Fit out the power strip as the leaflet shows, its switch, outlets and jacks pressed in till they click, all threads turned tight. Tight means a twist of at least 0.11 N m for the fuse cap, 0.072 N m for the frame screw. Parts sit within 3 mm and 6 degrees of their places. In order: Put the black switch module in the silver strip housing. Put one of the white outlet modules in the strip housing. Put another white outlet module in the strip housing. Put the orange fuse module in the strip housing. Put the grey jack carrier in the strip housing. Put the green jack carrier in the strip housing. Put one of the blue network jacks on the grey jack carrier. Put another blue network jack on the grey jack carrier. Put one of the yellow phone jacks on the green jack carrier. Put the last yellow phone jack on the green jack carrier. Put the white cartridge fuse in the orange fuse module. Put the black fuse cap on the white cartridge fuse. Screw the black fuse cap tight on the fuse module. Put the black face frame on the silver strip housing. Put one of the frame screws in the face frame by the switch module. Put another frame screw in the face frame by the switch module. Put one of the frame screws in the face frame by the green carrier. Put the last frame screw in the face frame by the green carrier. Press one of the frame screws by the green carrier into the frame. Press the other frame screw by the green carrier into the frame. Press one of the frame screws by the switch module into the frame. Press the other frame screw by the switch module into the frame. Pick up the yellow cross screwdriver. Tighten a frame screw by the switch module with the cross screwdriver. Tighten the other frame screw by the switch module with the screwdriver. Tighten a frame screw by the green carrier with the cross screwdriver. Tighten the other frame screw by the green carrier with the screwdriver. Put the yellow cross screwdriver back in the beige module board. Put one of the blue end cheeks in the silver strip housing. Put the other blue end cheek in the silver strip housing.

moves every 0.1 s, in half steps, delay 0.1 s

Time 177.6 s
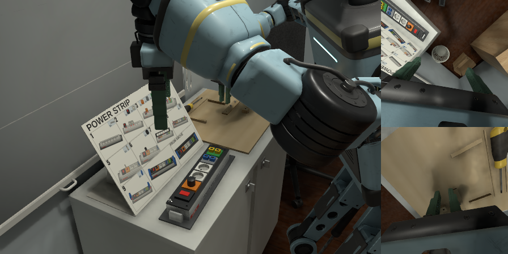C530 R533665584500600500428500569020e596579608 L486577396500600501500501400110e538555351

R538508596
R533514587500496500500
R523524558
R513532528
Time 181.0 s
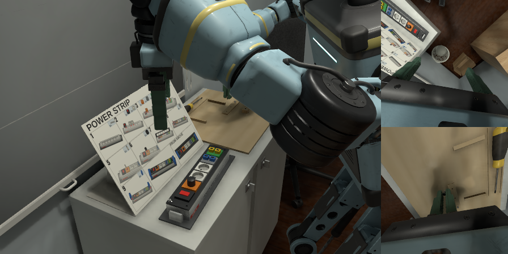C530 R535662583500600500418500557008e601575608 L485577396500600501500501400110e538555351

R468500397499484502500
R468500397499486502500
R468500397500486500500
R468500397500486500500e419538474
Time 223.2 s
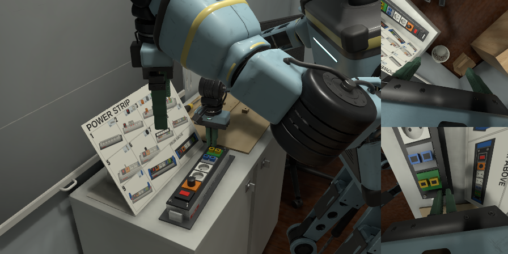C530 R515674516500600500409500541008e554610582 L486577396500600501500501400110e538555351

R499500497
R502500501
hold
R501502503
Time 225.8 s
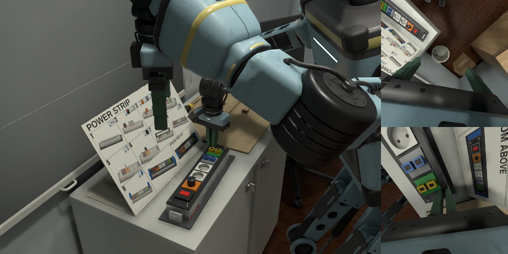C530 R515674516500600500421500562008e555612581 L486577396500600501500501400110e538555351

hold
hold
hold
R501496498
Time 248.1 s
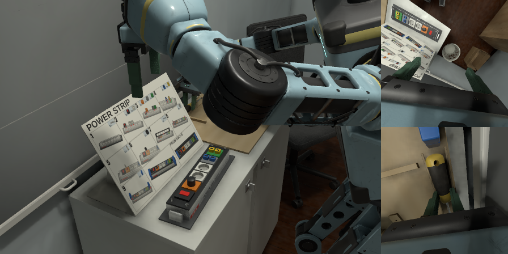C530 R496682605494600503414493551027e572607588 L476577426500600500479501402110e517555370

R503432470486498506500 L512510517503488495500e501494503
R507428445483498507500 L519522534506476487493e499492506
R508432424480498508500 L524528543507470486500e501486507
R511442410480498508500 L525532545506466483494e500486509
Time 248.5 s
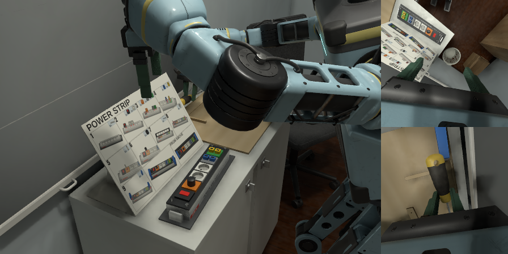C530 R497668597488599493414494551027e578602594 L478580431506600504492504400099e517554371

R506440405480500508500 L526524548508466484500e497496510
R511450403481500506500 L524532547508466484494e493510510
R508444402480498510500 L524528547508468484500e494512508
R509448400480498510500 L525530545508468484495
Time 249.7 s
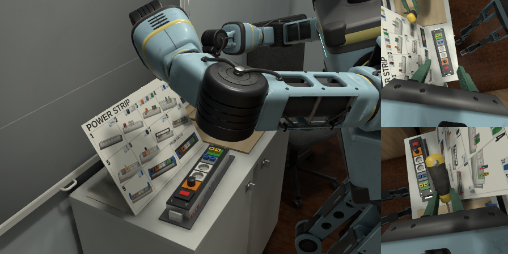C530 R504639530470582451413498549027e585604597 L494600463528590534566508425064e513562376

R512488393478498509500 L524528547508466484500
R512490393479498512500 L521528548508468484496e497516501
R511490401480498510500 L520532545507470486500e497512505
R510492416482498509500 L519532543506474487500
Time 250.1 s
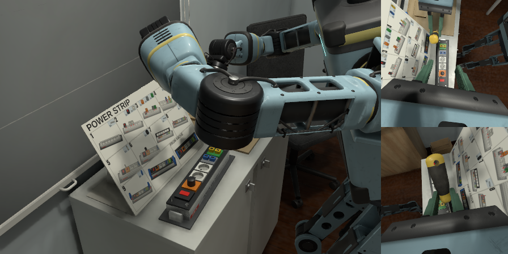C530 R507637506465570438412499548027e582611592 L498606473529584546583502444054e512566377

R506494438488498507500 L516530535505484494500
R505500462492500503500 L512528521
R502496479495500502500 L505516513
R502498487 L504512506
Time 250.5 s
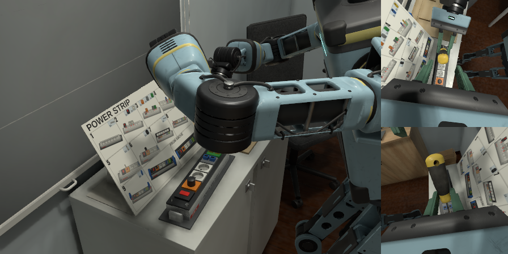C530 R508636494463563432412500548027e579617587 L502612480527582551588500453054e512569379

R502500492 L503508504
R502500496499500502500
hold
hold
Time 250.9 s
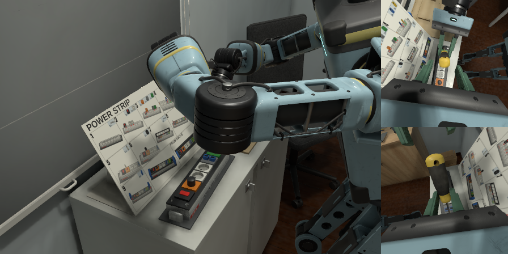C530 R508636493463562431412500548027e579618586 L502614481527582551588500453054e511570380

R500498500
L500500500
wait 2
L504516506
L509530513
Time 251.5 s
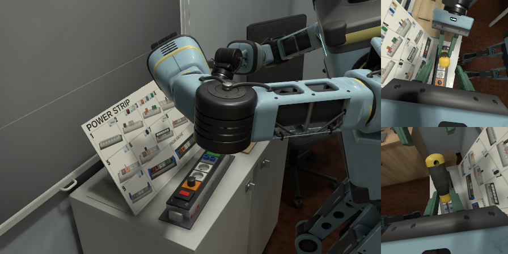C530 R508635493463562431412500548027e579618586 L502614481527582551588500453054e511570380

L511538519
L511538523
R500500500 L511538523
L512536521
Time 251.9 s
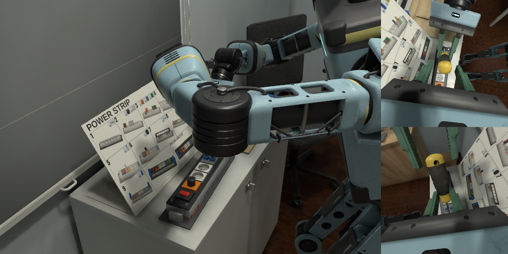C530 R508635493463562431412500548027e579618586 L504622485527582551588500452054e510574383

L511532519
L509526518
L506516510
hold
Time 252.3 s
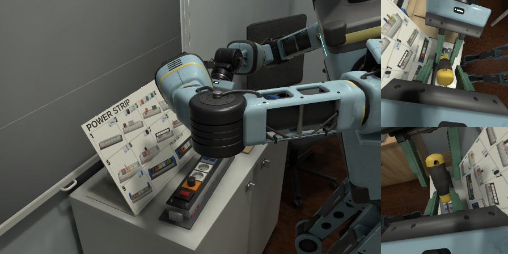C530 R508635493463562431412500548027e579618586 L507629489527582551588500452054e510577386

L500500500
L500500500499500502460
L500500500499500502460
L500500500500500500460
L500500500500500500461
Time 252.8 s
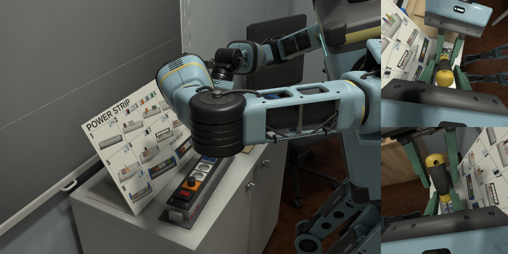C530 R508635493463562431412500548027e579618586 L507629489527582551588501453038e509577387

hold
hold
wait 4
R500500500500498500519
hold
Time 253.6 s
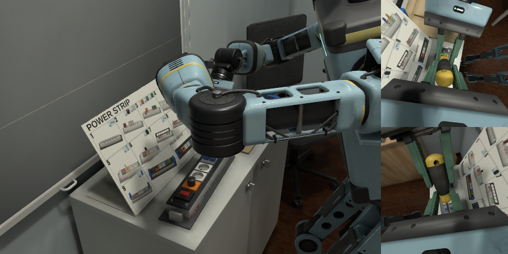C530 R508635493462562431412500548027e579618586 L507629489527582550588500452033e509577387

R500500500500500500500
hold
R505492509
R513478524
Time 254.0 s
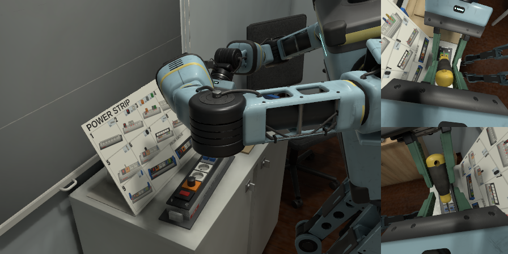C530 R508635493463562431412500547046e579618586 L507629489527582550588501453033e509577387

R523468544 L495498487496496500500e501484494
R536462564e546458551 L488496465486488502500
R544468575e565452558 L482494447478482505500
R549484582 L478494436474478507500
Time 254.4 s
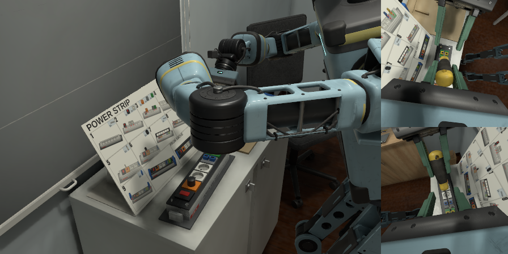C530 R513629502463562431412500547046e585612594 L505629486524585548590499456033e510574385

R550496584 L478492431472476507500
R552502585 L476494430471476506500
R554502586 L474494430471478506500
R552500585 L478492431472478507500
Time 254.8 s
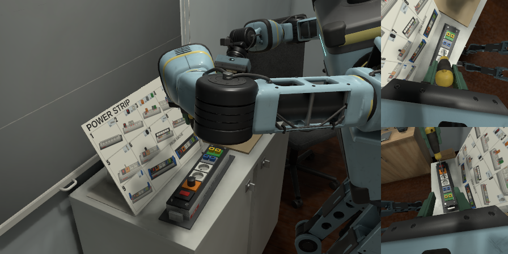C530 R525627520463562431412500548046e605601605 L500627471513594532596496474033e512566379

R550500584 L478492431472476507500e511464486
R549502582 L478492431471476506500
R545502573 L479492434473478505500
R534502554 L481494442478482505500
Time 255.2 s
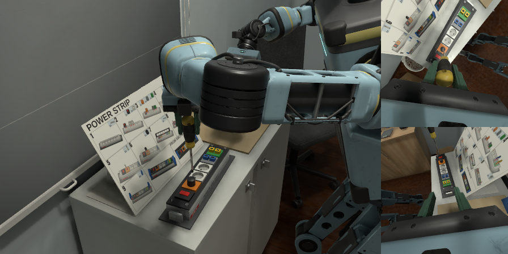C530 R536627539462562431412500548046e625583609 L496626456504599512600497492033e514558376

R519500534 L487494458483466503500
L494496481491432500500
L499500497498410499500e503484504
L499500502500402500500
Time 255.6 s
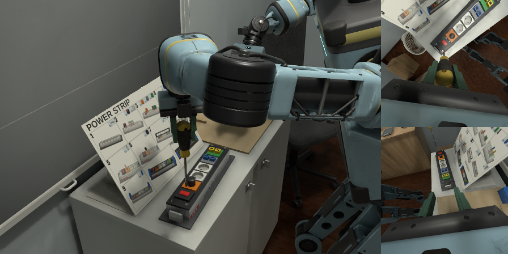C530 R541627547462562431412500548046e631574609 L493625446501600501597498523033e516556374

L499498502500404500500
L500498500500404500500
L500500500500402500500e503486504
L500500500500400500500
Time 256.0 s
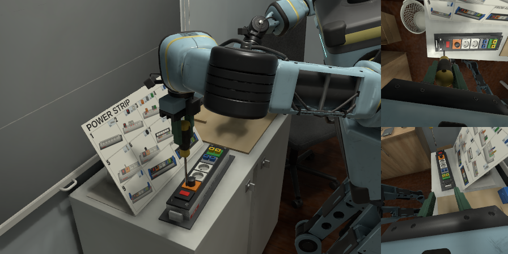C530 R541627547463562431412500547046e631574609 L493624447501600501556499583033e516553374

L500498500498404499500
L500500500498402499500
L500500500500402500500e503484508
L500500500499402502500
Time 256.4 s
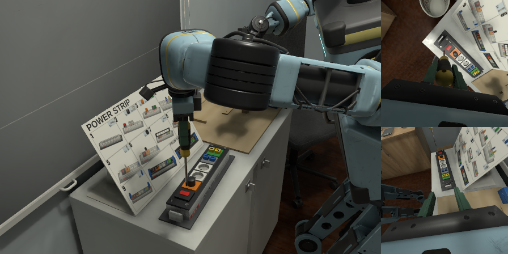C530 R541627547463562431412500547046e631574609 L493625447500600501485499599033e516550375

L500498500499402502500
L500500500500402500500e504484506
L500498500500402500500
L500500500500402500500
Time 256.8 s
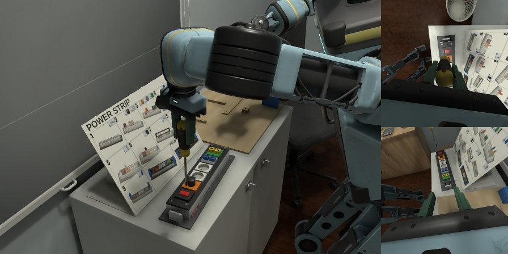C530 R541627547463562431412500547046e631574609 L493625447499600500421499562033e517547377

L500508500500424500500
L500520500500464500500
L500526500
L500522500e497502505
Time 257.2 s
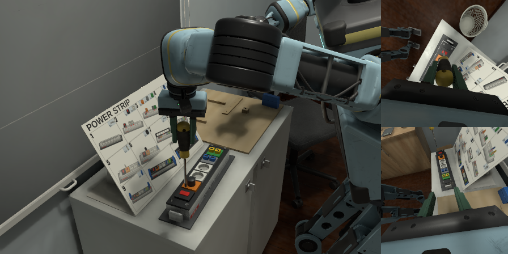C530 R541627547463562431412500547046e631574609 L493627447499600499401500513033e517546378

L501516498
L502510501
L500506500
L500502500
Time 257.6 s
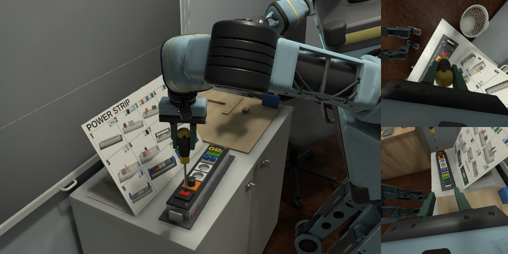C530 R541627547463562431412500547046e631574609 L493631447499600500401499513033e517546379

L500502500
hold
hold
hold
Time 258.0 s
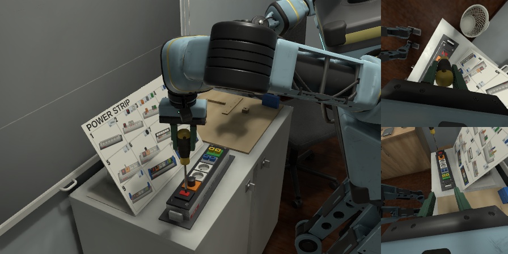C530 R541627547463562431412500547046e631574609 L493631447499600500401499513033e516547379

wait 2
L501506489
L502514479
L502518477
L502516483
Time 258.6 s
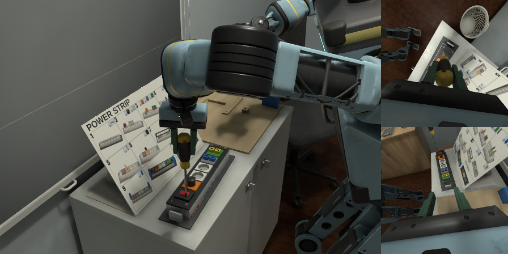C530 R541627547463562431412500547046e631574609 L493633444499600499401499513033e517547377

L502516492
L499514497
L500512500
L500512500
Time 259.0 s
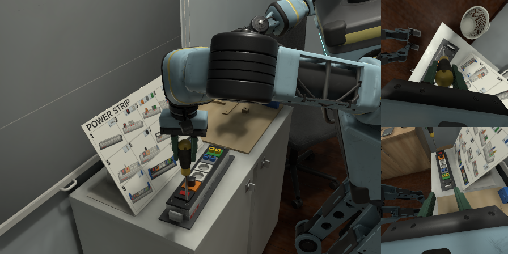C530 R541627547463562431412500547046e631574609 L493637442499600499401499513033e517549376

hold
hold
hold
hold
L501506498503546499500
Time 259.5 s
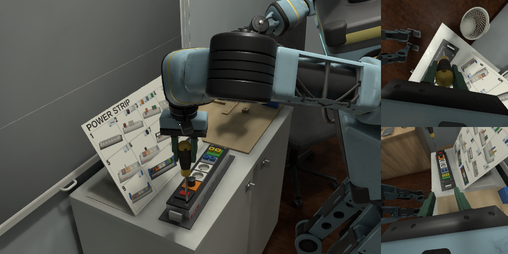C530 R541627547463562431412500547046e631574609 L493637442499600499401500513033e516549376

L501506498503592499500
L501506498501608498500e500514487
L501506498501610498500
L501506498500610500500
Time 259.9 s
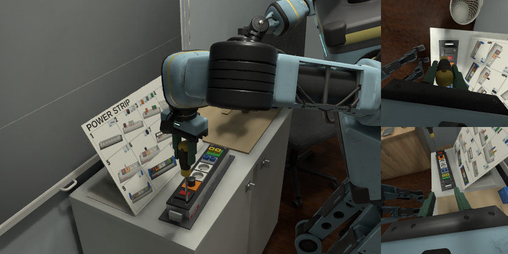C530 R541627547463562431412500547046e631574609 L493637442499600500429499570033e516552375

L502506501500610500500e499508497
L500506500499612497500
L502504501498610499500
L503504499500610500500
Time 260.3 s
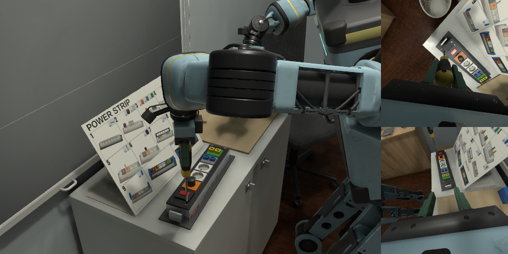C530 R541627547463562431412500547046e631574609 L493637442499600501504499600033e516554373

L501504498500612500500e499508497
L501504498499610497500
L501504498498608499500
L503504499498610499500
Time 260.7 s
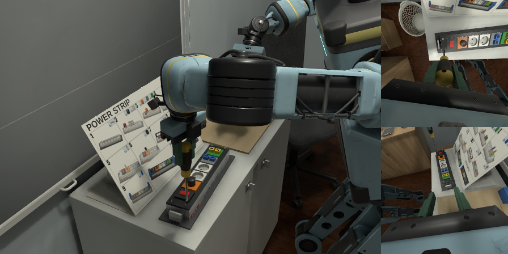C530 R541627547463562431412500547046e631574609 L493637442500600501577499564033e516556372

L501504498498604499500e497508501
L501504498498566499500
hold
hold
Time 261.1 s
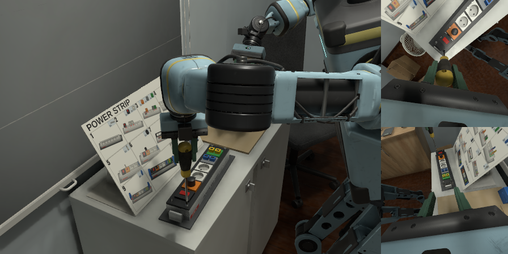C530 R541627547463562431412500547046e631574609 L493637442500600501600499509033e516558372

R500500500
L502504496498508499500
L502504496498544499500
L502504496498582499500
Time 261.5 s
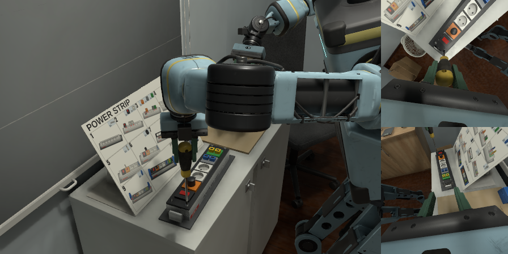C530 R541627547463562431412500547046e631574609 L493637442500600501600500502033e516558372

L501504498498600499500e498504504
L499504497498602499500
L501504498498602499500
L501504498497602501500
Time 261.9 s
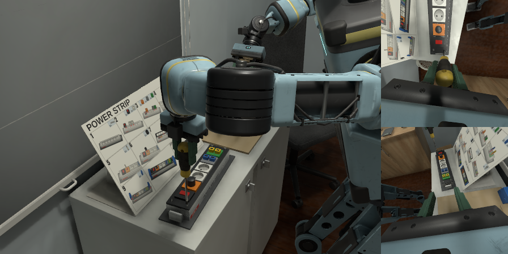C530 R541627547463562431412500547046e631574609 L494637442501600501575500434033e516559372

L501504498499602502500e498502504
L499504497500604500500
L499504497498604499500
L499504497500604500500
